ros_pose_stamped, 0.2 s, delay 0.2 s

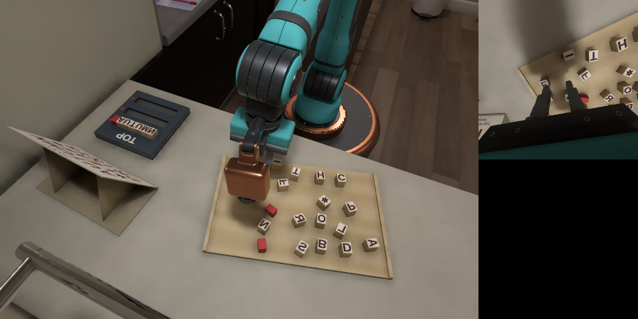R 654 -200 855, -1 -1 -100, 18 98 -1, 30. Camera 1045 -190 1363, -61 -8 -79, -15 99 2
pose: {position: {x: 0.6536, y: -0.2005, z: 0.8554}, orientation: {x: -0.091, y: -0.996, z: 0.004, w: 0.003}}
gripper: {position: 0.0304}

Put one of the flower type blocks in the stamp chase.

pose: {position: {x: 0.6893, y: -0.0816, z: 0.8525}, orientation: {x: -0.315, y: -0.949, z: 0.000, w: 0.003}}
